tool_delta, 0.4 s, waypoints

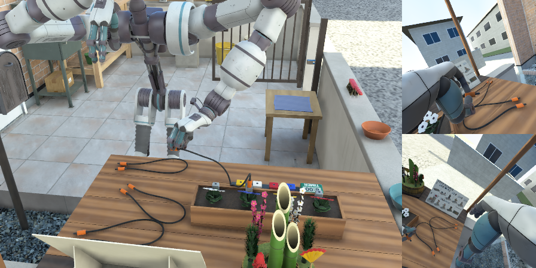R -310 360 1191, 0 100 -1, -19 -1 -98, 119, tips 21 -14 152, 30 130 154, 6 130 155. L -108 734 1159, -42 85 -31, 43 49 76, 1, tips 25 -41 133, 28 -69 135, 9 -55 78. Camera 926, -1 50 87, 100 2 0

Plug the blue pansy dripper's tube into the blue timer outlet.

R500500500501500500500 L422488423512475526499t501488495i501511494m500500500
